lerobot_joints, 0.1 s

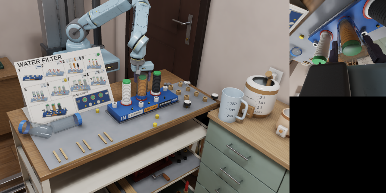R joints -49 54 -62 105 38 70 142, 553 83 960, -1 1 -100, 33 94 0, 57. Torso joints 567. Base. Camera 1547 -617 1584, -69 52 -51, 58 81 5
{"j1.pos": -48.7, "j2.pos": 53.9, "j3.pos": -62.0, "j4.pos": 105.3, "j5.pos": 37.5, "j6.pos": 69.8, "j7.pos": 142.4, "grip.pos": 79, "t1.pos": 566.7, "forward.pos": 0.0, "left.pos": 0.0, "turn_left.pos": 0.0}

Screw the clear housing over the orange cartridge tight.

{"j1.pos": -51.8, "j2.pos": 57.6, "j3.pos": -67.2, "j4.pos": 106.0, "j5.pos": 39.5, "j6.pos": 74.8, "j7.pos": 158.7, "grip.pos": 70, "t1.pos": 566.7, "forward.pos": 0.0, "left.pos": 0.0, "turn_left.pos": 0.0}
